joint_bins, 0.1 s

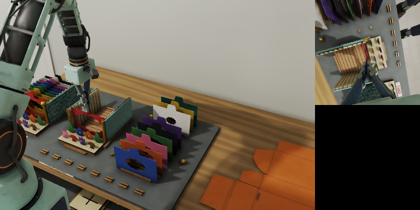R joints -5 43 22 98 -22 43 129, 513 182 950, 0 -1 -100, -100 1 0, 1. Torso joints 446. Base. Camera -228 -503 1620, 73 38 -56, 46 -89 0

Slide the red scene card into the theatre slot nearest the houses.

128 128 128 128 128 128 128 29 128 128 128 128
